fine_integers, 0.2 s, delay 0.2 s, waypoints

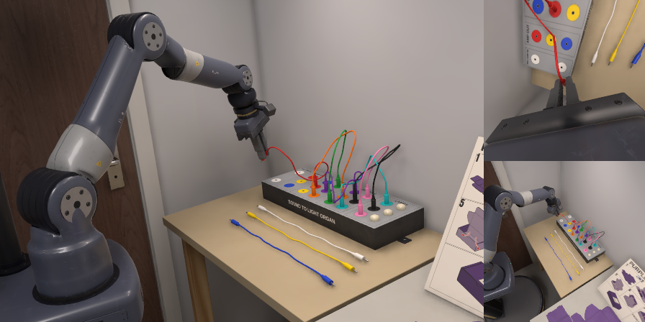R 607 286 144, 26 4 -96, -76 -61 -24, 9. Base. Camera 61 -956 554, 34 89 -30, 91 -39 -11
60698,28596,14429,-26645,13036,-3308,905,0,0,0

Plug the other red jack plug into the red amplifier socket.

62969,27792,14894,-27975,10808,-5718,0,-25,21,1
